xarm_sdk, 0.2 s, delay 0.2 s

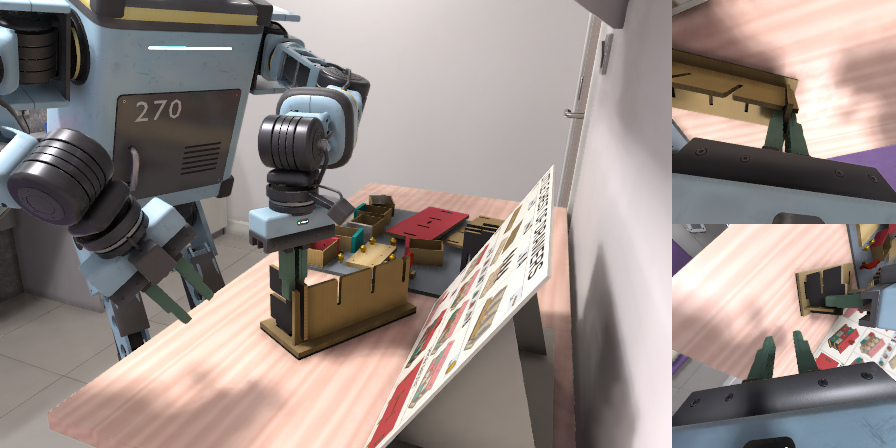R 529 -251 125, 5 57 -82, 8 81 57, 26. L 534 -93 91, 2 0 -100, -13 -99 0, 5. Base. Camera 1037 -539 426, -65 68 -33, 72 70 3
right.set_servo_cartesian([528.6, -250.8, 125.2, 144.9, -0.1, 174.5])
right.set_gripper_position(204)
left.set_servo_cartesian([533.9, -92.7, 90.5, 179.9, -1.0, -7.7])
left.set_gripper_position(41)
base.move(0.0, 0.0, 0.0)

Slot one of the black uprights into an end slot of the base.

right.set_servo_cartesian([528.9, -251.0, 125.5, 145.0, -0.2, 174.5])
left.set_servo_cartesian([534.5, -92.7, 72.6, 179.9, -0.9, -7.7])
left.set_gripper_position(1)
base.move(-0.1, -0.1, 0.0)
